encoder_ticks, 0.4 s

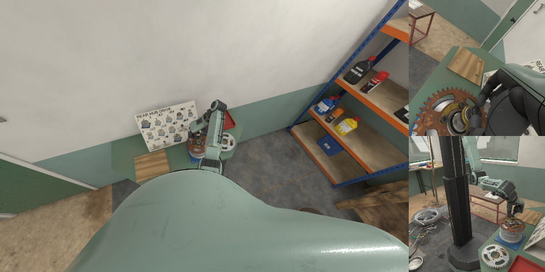R joints 23 28 74 37 -111 -99, 587 -95 199, 0 0 -100, 6 100 0, 8, tips 22 36 129, 25 73 130, 8 54 77, -13 51 68. Torso joints 826. Base. Head -14 58. Camera 97 -16 993, 52 -13 -84, -24 -97 0
2309,2362,2887,2474,789,923,8,22,36,129,25,73,130,8,54,77,-13,51,68,826,0,0,2048,1890,2704

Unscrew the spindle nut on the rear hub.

2327,2240,3077,2453,958,1263,13,23,33,129,25,76,131,8,54,77,-13,51,68,826,0,0,2048,1890,2704
